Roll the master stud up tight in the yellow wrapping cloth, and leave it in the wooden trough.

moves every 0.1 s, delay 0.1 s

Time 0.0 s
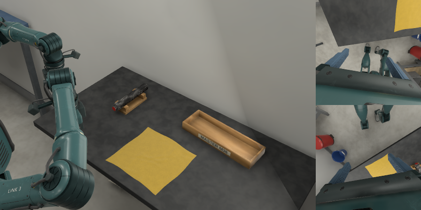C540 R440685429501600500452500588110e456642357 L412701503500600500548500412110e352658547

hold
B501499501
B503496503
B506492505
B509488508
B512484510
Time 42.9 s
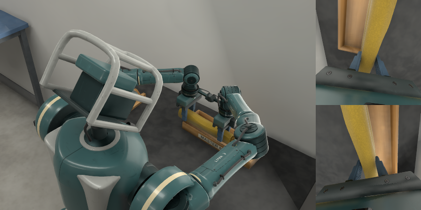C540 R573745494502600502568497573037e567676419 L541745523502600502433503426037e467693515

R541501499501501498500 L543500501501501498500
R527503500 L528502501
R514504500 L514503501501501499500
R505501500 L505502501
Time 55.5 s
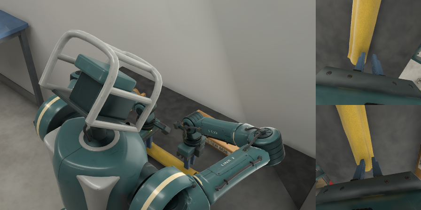C540 R532752464500600500566500575020e574668408 L491754485500600500434500425020e427702524

R485498483e499493499
R486501484e498493500
R490506490e499498501
R495509495e499505503
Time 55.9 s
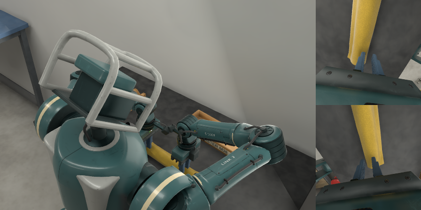C540 R526752457500600501566500575020e573666408 L491754485500600500434500425020e427702524

R498507498
R500503500
hold
hold
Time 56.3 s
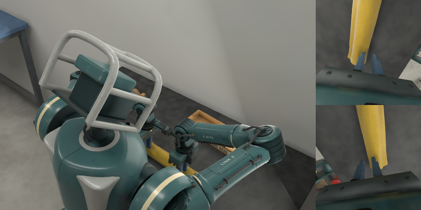C540 R525753456500600501566499575019e573667408 L491754485500600500434500425020e427702524

hold
hold
hold
hold
hold
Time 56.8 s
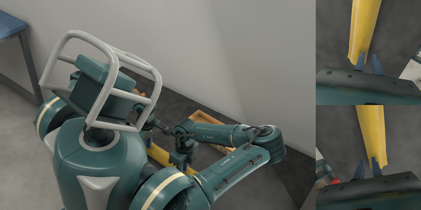C540 R525753456500600501566499575020e573667408 L491754485500600500434500425020e427702524

hold
R500503500
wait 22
R502503502 L502501502
R504503505 L505502504
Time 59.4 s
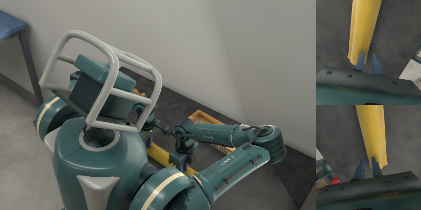C540 R526753456500600501566499575019e573667408 L492754485500600500433500425020e427702524

R508503508 L508502508
R510504511 L511503512
R513505514 L513505515
R514506516 L514507517
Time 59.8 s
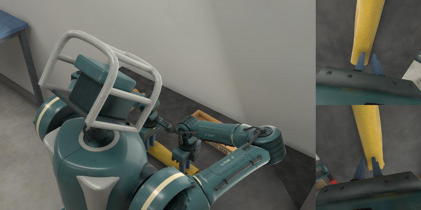C540 R530753461500600501566499575020e573668408 L496753489500600500433501425019e429701524

R515505517 L514507518
R515504517 L514506517
R514502516 L512506516
R512502513 L510505513
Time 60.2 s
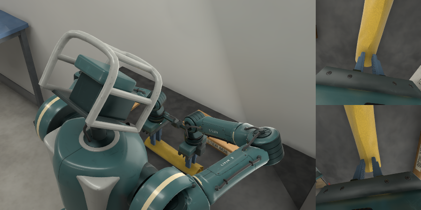C540 R535754468500600500566500575020e573670410 L502754496500600500433500425020e432701524

R509502510 L507502509
R506502507 L505501507500500500497
L503499504e501495501
R501503501 L500496500
